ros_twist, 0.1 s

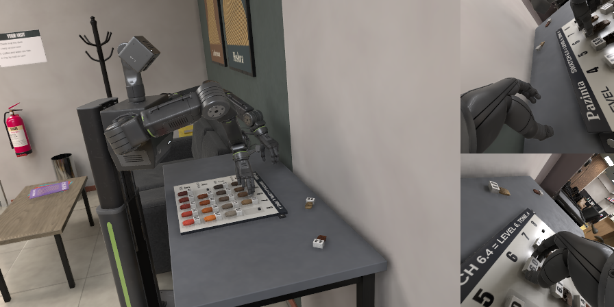R 437 -14 23, -1 0 -100, 29 -96 0, 22, tips 13 21 104, 19 56 105, 6 56 105, -9 36 47, -18 35 43. L 505 229 50, 0 0 -100, -71 71 0, 52, tips 13 -7 105, 20 -71 105, 6 -71 105, -9 -34 55, -18 -32 50. Base. Camera 604 -1287 602, -16 94 -31, 98 14 -11

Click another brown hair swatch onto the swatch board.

right_twist: {linear: {x: -0.002, y: 0.002, z: -0.055}, angular: {x: 0.00, y: 0.00, z: 0.00}}
right_gripper: {position: 0.007}
right_thumb: {thumb_x: 0.000, thumb_y: 0.000, thumb_z: 0.000}
right_index: {index_x: 0.000, index_y: 0.000, index_z: 0.000}
right_middle: {middle_x: 0.000, middle_y: 0.000, middle_z: 0.000}
right_ring: {ring_x: 0.000, ring_y: 0.000, ring_z: 0.000}
right_little: {little_x: 0.000, little_y: 0.000, little_z: 0.000}
left_twist: {linear: {x: 0.000, y: 0.000, z: 0.000}, angular: {x: 0.00, y: 0.00, z: 0.00}}
left_gripper: {position: 0.052}
left_thumb: {thumb_x: 0.000, thumb_y: 0.000, thumb_z: 0.000}
left_index: {index_x: 0.000, index_y: 0.000, index_z: 0.000}
left_middle: {middle_x: 0.000, middle_y: 0.000, middle_z: 0.000}
left_ring: {ring_x: 0.000, ring_y: 0.000, ring_z: 0.000}
left_little: {little_x: 0.000, little_y: 0.000, little_z: 0.000}
cmd_vel: {linear: {x: 0.000, y: 0.000}, angular: {z: 0.00}}
